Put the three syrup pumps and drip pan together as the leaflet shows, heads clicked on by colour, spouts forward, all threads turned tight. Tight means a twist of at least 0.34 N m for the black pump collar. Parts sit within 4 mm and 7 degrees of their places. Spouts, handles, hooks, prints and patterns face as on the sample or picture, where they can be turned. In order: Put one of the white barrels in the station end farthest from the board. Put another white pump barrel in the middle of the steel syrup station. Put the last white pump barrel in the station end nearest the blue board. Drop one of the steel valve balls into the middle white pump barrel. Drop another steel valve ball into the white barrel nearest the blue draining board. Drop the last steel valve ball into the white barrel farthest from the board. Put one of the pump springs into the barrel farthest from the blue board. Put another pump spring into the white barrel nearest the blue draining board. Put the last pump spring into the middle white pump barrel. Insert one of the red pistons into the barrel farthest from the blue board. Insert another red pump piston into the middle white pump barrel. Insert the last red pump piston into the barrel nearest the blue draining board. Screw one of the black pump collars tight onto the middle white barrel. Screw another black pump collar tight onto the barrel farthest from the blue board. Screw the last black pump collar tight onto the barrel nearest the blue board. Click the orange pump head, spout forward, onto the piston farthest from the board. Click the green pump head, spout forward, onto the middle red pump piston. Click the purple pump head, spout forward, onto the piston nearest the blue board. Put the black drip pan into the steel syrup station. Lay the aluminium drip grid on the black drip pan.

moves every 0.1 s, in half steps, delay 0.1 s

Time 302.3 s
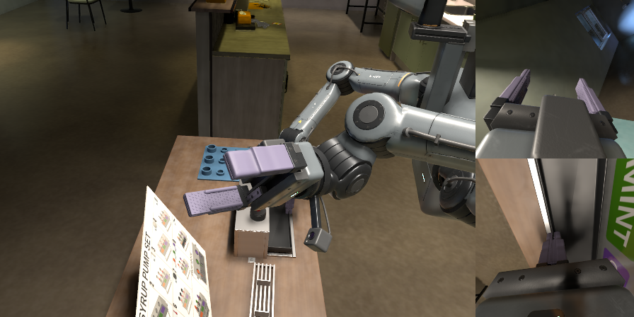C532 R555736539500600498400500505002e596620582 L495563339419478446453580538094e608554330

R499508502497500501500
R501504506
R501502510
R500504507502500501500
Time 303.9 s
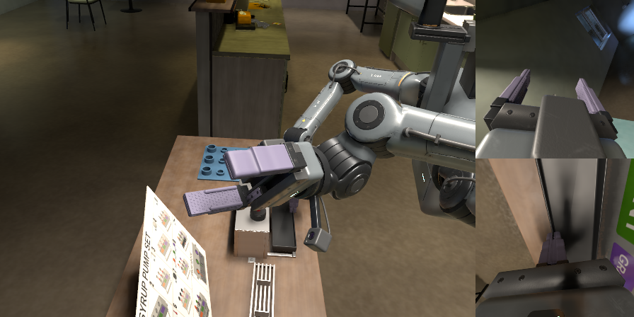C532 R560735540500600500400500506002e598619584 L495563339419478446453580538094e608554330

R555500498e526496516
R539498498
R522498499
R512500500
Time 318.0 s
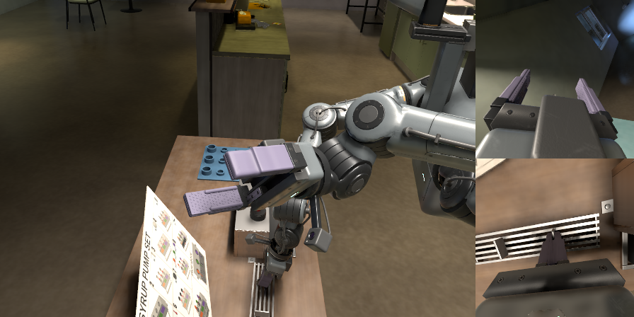C532 R527736454474597502509500600003e565630513 L495563339419478446453580538094e608553330

R504478500
R516466500
R531460503
R558468505
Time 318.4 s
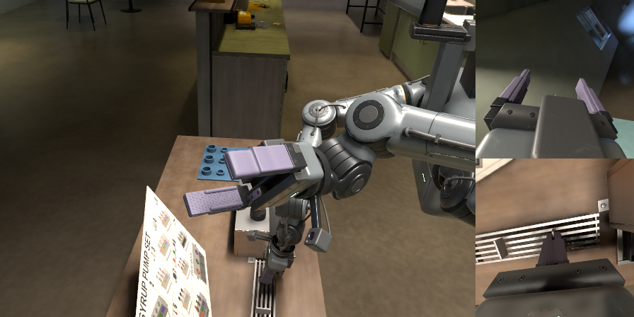C532 R529731454474597502509500600003e564627514 L495563339419478446453580538094e608553330

R583480511
R596486524e501494533
R594486541500498500500e502492543
R575486565e506490560
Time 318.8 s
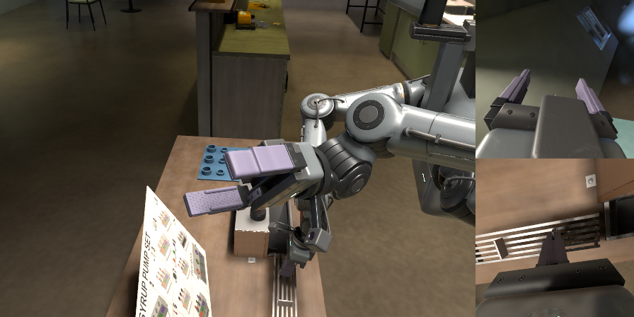C532 R548725458474596502509500600003e564624524 L495563339419478446453580538094e608554330

R554488585e510486579
R528488599e519482596
R512490606e527478606
R508492610501498498500e536474609
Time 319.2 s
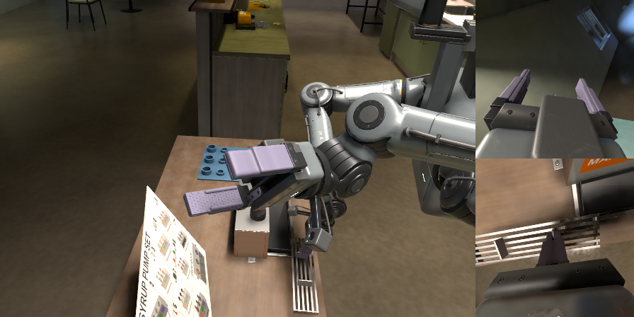C532 R558723477474596502508500600003e568620544 L495563339419478446453580538094e609554330

R508494610e546472605
R506496609e555472606
R506498609e567478605
R507500612e578480602
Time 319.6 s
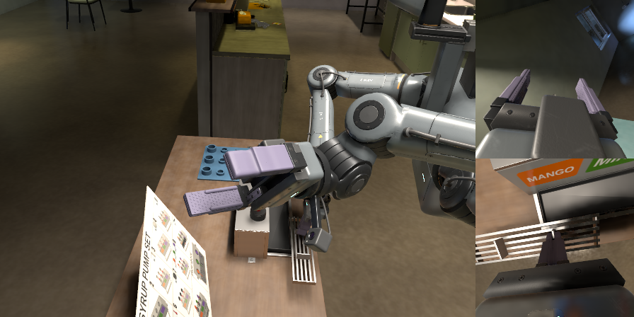C532 R559721502474597502507500600003e580615567 L495563339419478446453580538094e608553330

R508504610500498500500e594494600
R507510607e605508593
R507518603
R505522588e589514557
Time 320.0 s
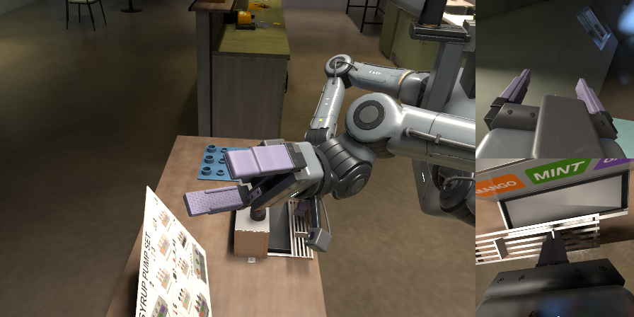C532 R561723523474597502506500600003e596614583 L495563339419478446453580538094e609554330

R504522570e575518542
R504518547e547512522
R502512527e525502513
R500506512e509498505
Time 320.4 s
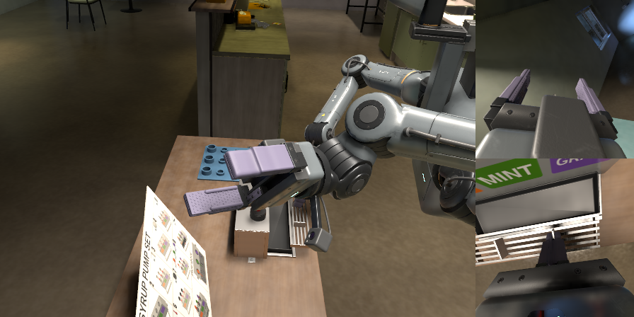C532 R562727540474597502506500600003e613617592 L495563339419478446453580538094e608553330

hold
hold
hold
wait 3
R491498499498498499500
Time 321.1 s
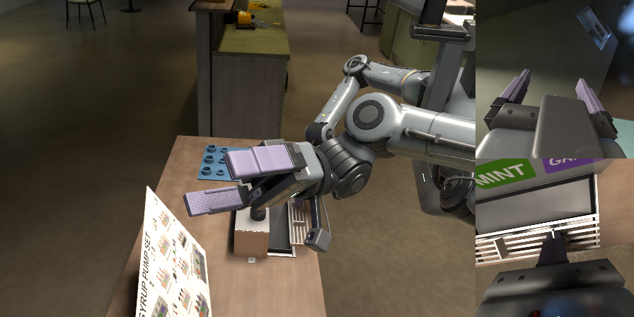C532 R562728541474597502506500600003e613617592 L495563339419478446453580538094e608553330

R479498499
R461498499497500501500
R448500501
R445500502
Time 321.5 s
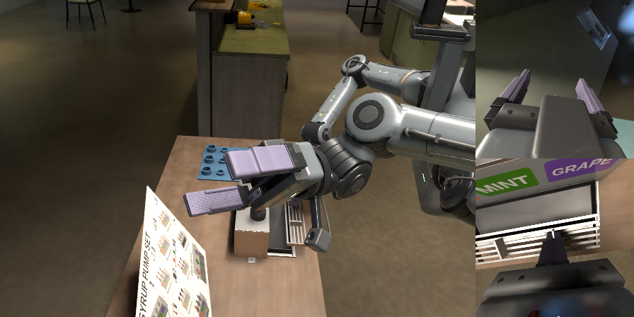C532 R557728541474597501506501600003e610617591 L495563339419478446453580538094e608553330

R446500500497498501500
R458498500
R474500500
R488504500
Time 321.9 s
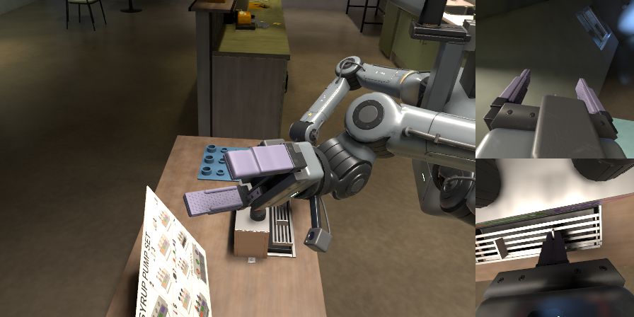C532 R546728541474597499505502600003e604618588 L495563339419478446453580538094e608553330

R497510501
R500516500
R502520501497500501500
R500518500
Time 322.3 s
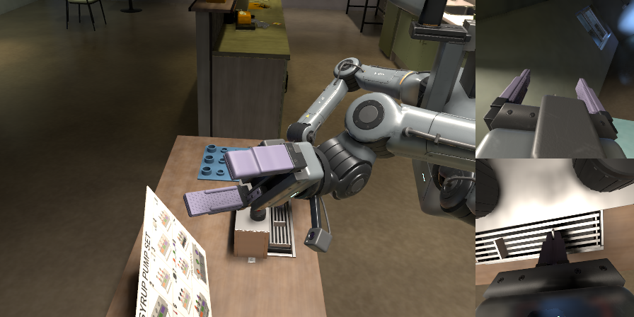C532 R545730541474597499505502600003e603619587 L495563339419478446453580538094e608553330

R501512503
R501506506
R501502510
R500502507503500499500
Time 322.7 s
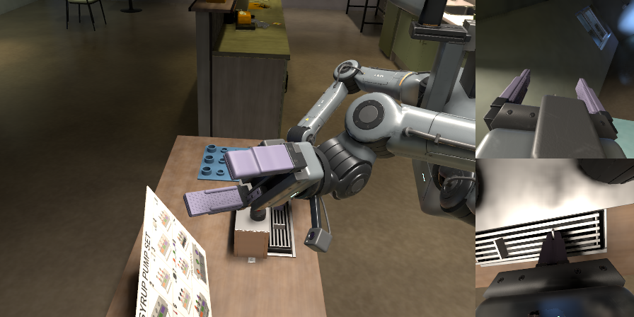C532 R545733542474597498505503600003e604620587 L495563339419478446453580538094e608553330

R499504502504500500500
R498506496
R500506496503500499500
Re490498494
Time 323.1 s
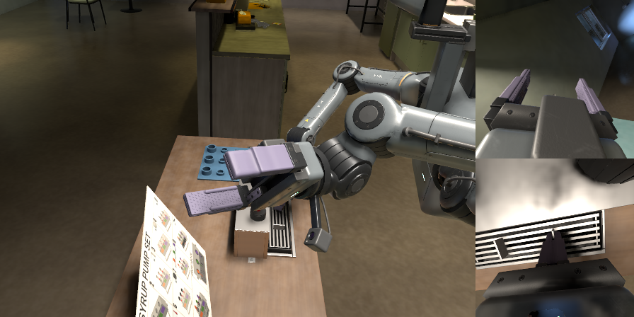C532 R545735542474597501505500600003e602621586 L495563339419478446453580538094e608553330

hold
hold
R500502500500500500513
hold
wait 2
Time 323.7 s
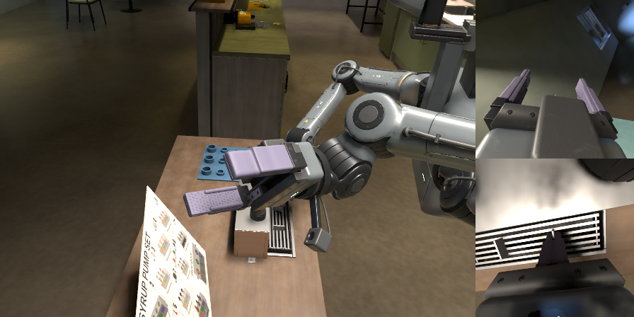C532 R545735542474597501505500600003e602621586 L495563339419478446453580538094e608553330

hold
hold
R500498500
R500490500
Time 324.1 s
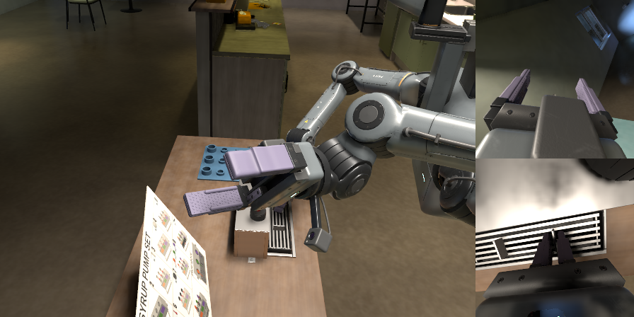C532 R545735542474597501505500600016e602621586 L495563339419478446453580538094e608553330

R502482501
R504474500
R513470498
R532474498
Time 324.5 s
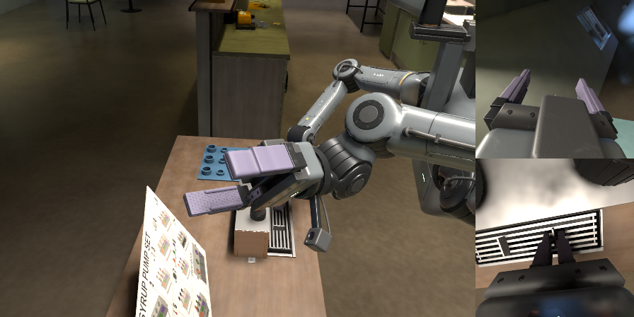C532 R545731542474597501505500600016e603619587 L495563339419478446453580538094e608553330

R550482498
R553480497
R546470498500500500540
R528458496500500507540e537480520
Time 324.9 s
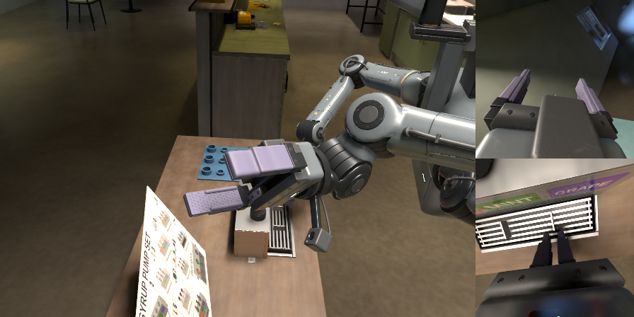C532 R554726541474597501505500600016e609617591 L495563339419478446453580538094e608553330

R513446498501500517540e543478517
R504428500502500520540e551472524
R500412500501500522540e557470518
R497400501501500524536
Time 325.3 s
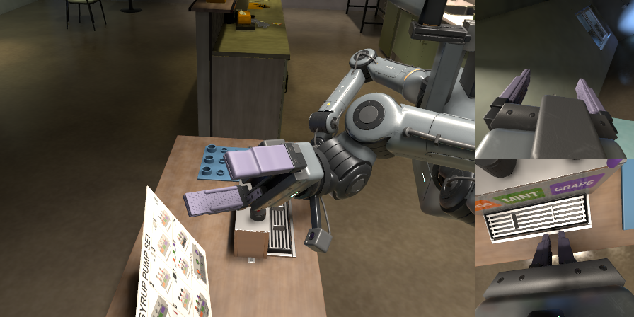C532 R559714541464593502505500600025e619611595 L495563339419478446453580538094e608553330

R497400501500500526500
R493402500501500529500
R484406500503500530500
R474412500501500524500
